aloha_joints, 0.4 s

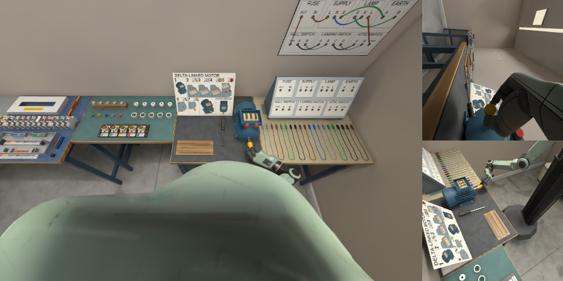R joints 42 18 51 81 -105 -161, 548 -91 84, 74 52 -43, -28 82 50, 10, tips 20 36 148, 21 77 150, 8 54 76, -14 52 68. Torso joints 752. Base. Camera 92 20 914, 46 15 -88, 31 -95 0
[0.741, 0.313, 0.897, 1.421, -1.838, -2.812, 0.09, 0.020, 0.036, 0.148, 0.021, 0.077, 0.150, 0.008, 0.054, 0.076, -0.014, 0.052, 0.068, 0.752, 0.000, 0.000, 0.000]

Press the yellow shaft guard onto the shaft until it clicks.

[0.697, 0.354, 0.836, 1.431, -1.796, -2.825, 0.00, 0.027, 0.077, 0.129, 0.029, 0.036, 0.130, 0.008, 0.053, 0.077, -0.014, 0.051, 0.068, 0.752, 0.000, 0.000, 0.000]
